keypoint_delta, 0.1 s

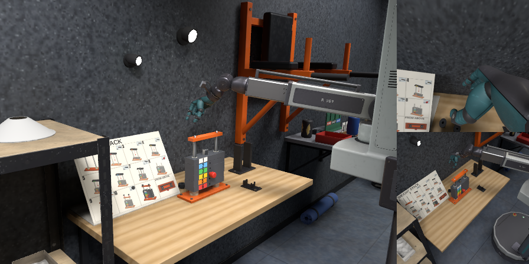R -27 262 1476, -40 89 -22, -48 0 88, 37, tips 15 9 122, 15 86 123, 6 36 87, -9 32 79, -18 32 70. Base. Camera 586, 0 21 98, 100 -2 0

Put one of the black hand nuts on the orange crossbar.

R499500503503500498501500497t500500500i500500500m500500500r500500499l500500501 B500500500
